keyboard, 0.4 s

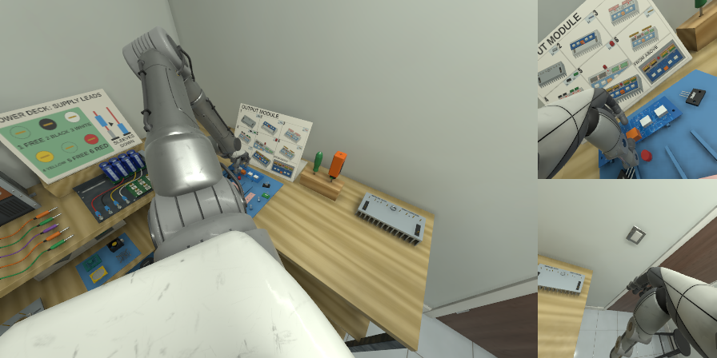R 473 254 105, 0 100 0, 89 0 46, 104, tips 9 -10 133, 25 112 135, 7 113 135, -11 113 131. L -135 611 688, 1 100 2, -58 2 -81, 16, tips 16 -28 122, 18 -72 123, 6 -47 79, -11 -43 71. Base. Head 63 45. Camera 660, 0 70 71, 100 0 0

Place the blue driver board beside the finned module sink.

L> f9
